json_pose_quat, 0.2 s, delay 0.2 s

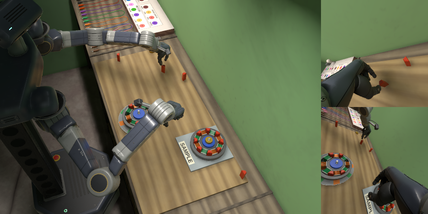R 504 -279 998, 0 1 -100, 71 71 0, 12, tips 15 28 124, 15 67 125, 7 43 74, -10 40 66, -21 39 60. L 645 157 895, -1 0 -100, -84 -54 1, 13, tips 15 -27 125, 15 -67 125, 6 -44 74, -9 -40 66, -21 -39 59. Base. Camera 221 -947 2011, 22 58 -79, 94 -34 0
{"right": {"position": [0.504, -0.279, 0.998], "rotation": [0.003, -0.383, -0.924, -0.003], "gripper": 0.012, "thumb": [0.015, 0.028, 0.124], "index": [0.015, 0.067, 0.125], "middle": [0.007, 0.043, 0.074], "ring": [-0.010, 0.040, 0.066], "little": [-0.021, 0.039, 0.060]}, "left": {"position": [0.645, 0.157, 0.895], "rotation": [0.001, 0.878, -0.479, -0.006], "gripper": 0.013, "thumb": [0.015, -0.027, 0.125], "index": [0.015, -0.067, 0.125], "middle": [0.006, -0.044, 0.074], "ring": [-0.009, -0.040, 0.066], "little": [-0.021, -0.039, 0.059]}, "base": [0.000, 0.000, 0.000]}

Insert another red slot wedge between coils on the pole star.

{"right": {"position": [0.504, -0.280, 0.998], "index": [0.015, 0.066, 0.125], "little": [-0.021, 0.039, 0.059]}, "left": {"position": [0.648, 0.159, 0.896], "rotation": [-0.004, 0.881, -0.473, -0.001], "thumb": [0.015, -0.027, 0.124]}}
